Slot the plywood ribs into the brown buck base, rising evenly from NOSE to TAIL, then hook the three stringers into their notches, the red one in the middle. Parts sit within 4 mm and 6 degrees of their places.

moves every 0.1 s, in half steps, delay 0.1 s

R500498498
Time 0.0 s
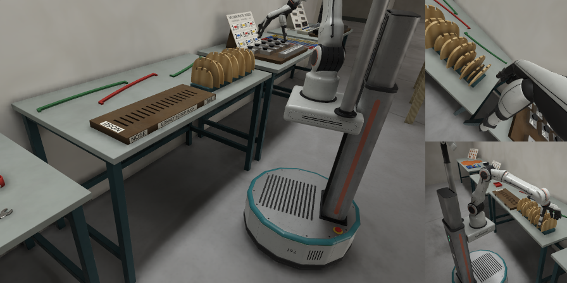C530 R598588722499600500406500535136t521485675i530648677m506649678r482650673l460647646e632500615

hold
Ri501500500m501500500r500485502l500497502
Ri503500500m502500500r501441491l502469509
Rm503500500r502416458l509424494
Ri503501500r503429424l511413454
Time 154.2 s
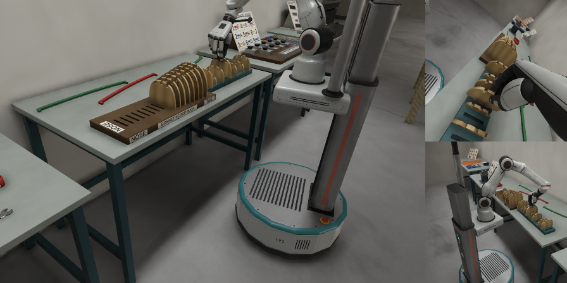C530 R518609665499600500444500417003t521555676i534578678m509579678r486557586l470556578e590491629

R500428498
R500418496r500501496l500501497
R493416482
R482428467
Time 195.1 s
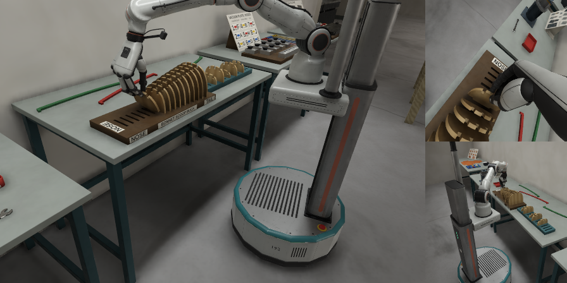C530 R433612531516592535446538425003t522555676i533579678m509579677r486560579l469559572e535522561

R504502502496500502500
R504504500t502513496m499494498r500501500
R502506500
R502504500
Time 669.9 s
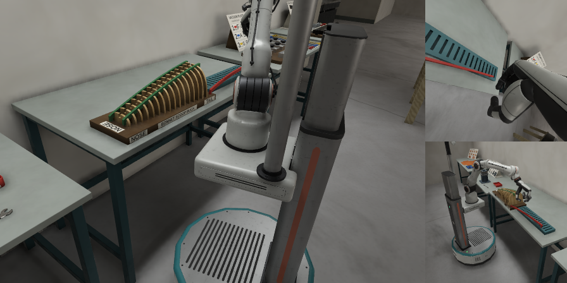C530 R559583656540592503446520582012t525543655i525591657m509562605r486557593l470556585e544515527

R458512494489482521500
R460508494489482519500
R460504496491482519500
R462502496493484518500
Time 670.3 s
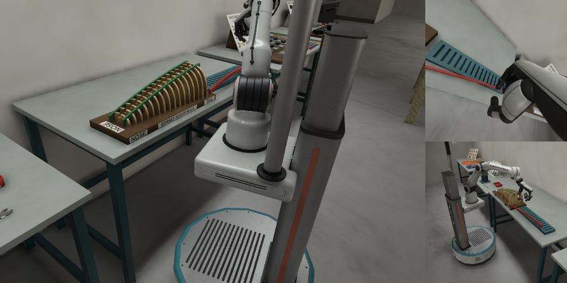C530 R550585655528596501434518572012t525543655i525591657m509562605r486557593l470556585e545518531

R466500496495484516500
R468498496497484516500
R470498496497484516500
R472496498497486514500
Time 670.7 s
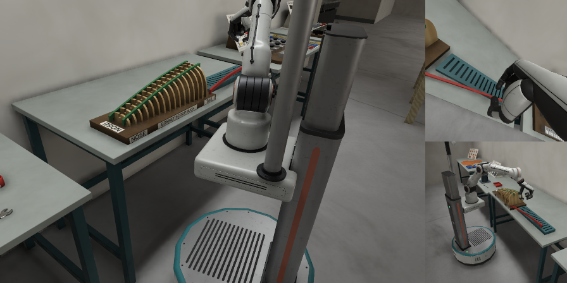C530 R542585655515599501423512562012t525543655i525591657m509562605r486557593l470556585e546522535

R474496497499488512500
R478494497499490512500
R480492497499490510500
R484496497500492508500
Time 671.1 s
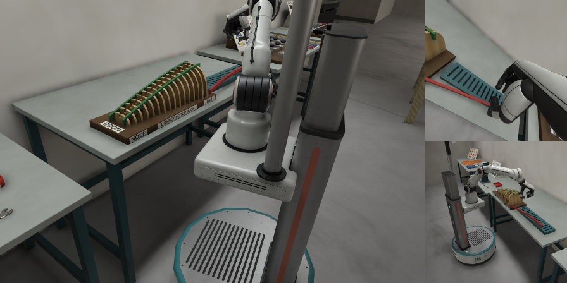C530 R535584654506600501416505554012t525543655i525591657m509562605r486557593l470556585e547525538

R486494497500492508500
R490494497500494506500
R492498498500496504500
R494498496
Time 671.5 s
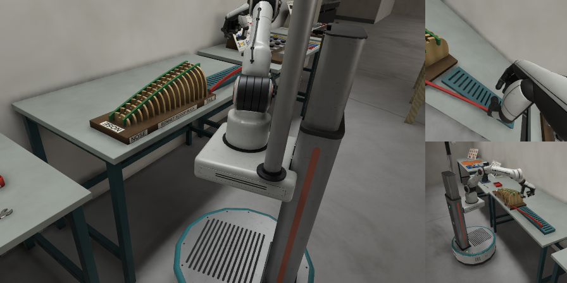C530 R533583654502600501413501550012t525543655i525591657m509562605r486557593l470556585e547526539

R498498498500500502500
hold
hold
hold
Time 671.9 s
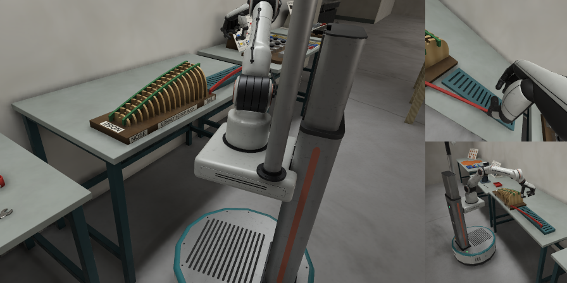C530 R532583654501600501413500550012t525543655i525591657m509562605r486557593l470556585e548527540

R500514496
R500534496
R498552498
R498562498
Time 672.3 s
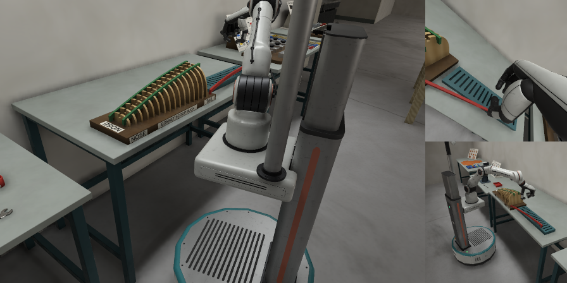C530 R532588654501600501413500550012t525543655i525591657m509562605r486557593l470556585e547526539

R500574498
R500584498
R500588496
R500582496
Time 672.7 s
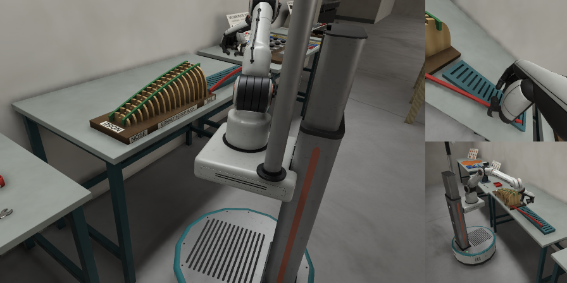C530 R532609654501600501413500550011t525543655i525591657m509562605r486557593l470556585e548528541

R500570498
R500558498
R500540498
R500526498
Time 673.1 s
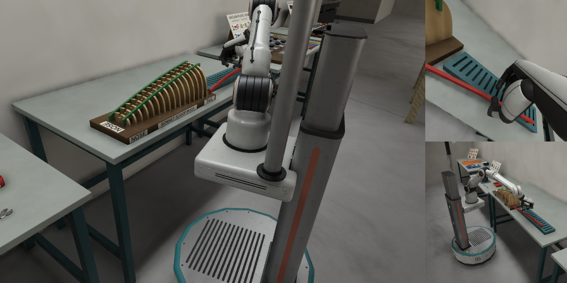C530 R532621654501600501413500550012t525543655i525591657m509562605r486557593l470556585e548530542

R500514498
hold
hold
R500498498
hold
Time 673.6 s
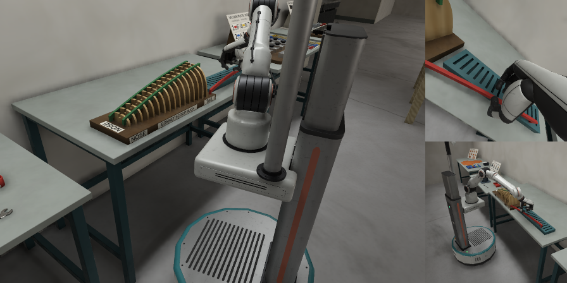C530 R532624654501600501413500550012t525543655i525591657m509562605r486557593l470556585e548531543

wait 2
R498516498498498500500
R498532496
R498536496
R500526498
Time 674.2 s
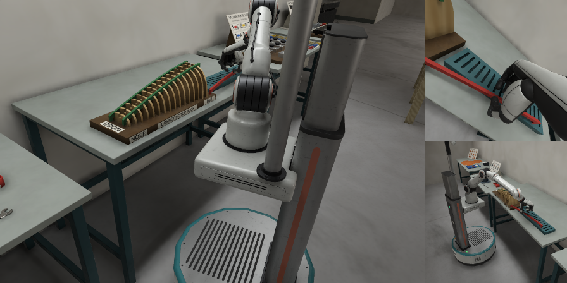C530 R532629654501600500413500549012t525543655i525591657m509562605r486557593l470556585e548533545

R500514498
hold
hold
Rt500503500i501497500
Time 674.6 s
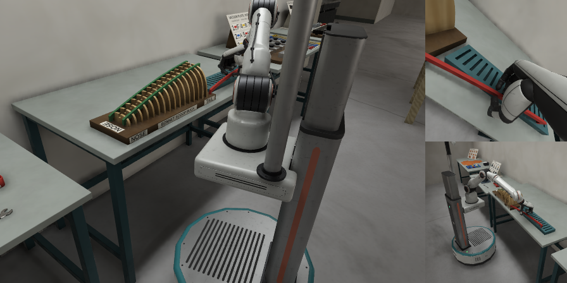C530 R532632654500600500413500549012t525543655i525591657m509562605r486557593l470556585e548534545

Rt500505500i501494500
hold
Rt500503500i500494500
Rt500502500i500494500
